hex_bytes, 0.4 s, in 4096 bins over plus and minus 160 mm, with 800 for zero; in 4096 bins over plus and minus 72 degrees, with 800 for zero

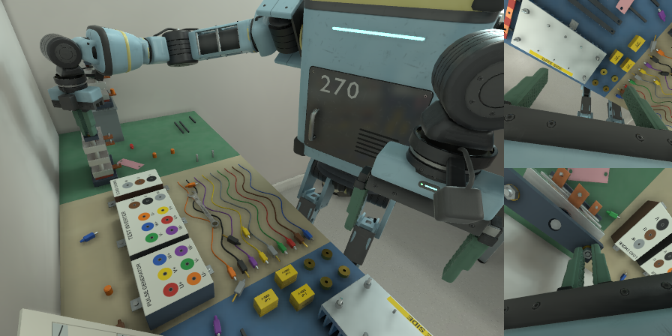R -446 347 666, 0 100 0, 100 0 -8, 12. L 199 261 223, 0 100 0, -78 0 63, 110. Base. Camera 529, 2 56 83, 100 -4 0

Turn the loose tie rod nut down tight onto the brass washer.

7FC8078018017FDA9BFFF800800800800800800000800800800
